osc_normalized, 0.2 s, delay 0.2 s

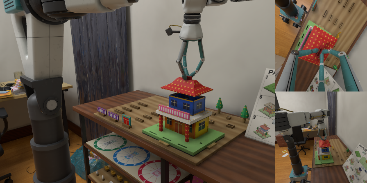R 495 -211 257, 11 13 -99, 99 -2 11, 6, tips 0 -17 199, 5 4 199, -3 4 199. Base. Camera -213 -733 432, 63 74 -26, 75 -65 -4

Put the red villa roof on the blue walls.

[-0.001, 0.002, -0.011, 0.000, 0.000, 0.000, 0.95, 0.000, 0.000, 0.000, 0.000, 0.000, 0.000, 0.000, 0.000, 0.000, 0.000, 0.000, 0.000]
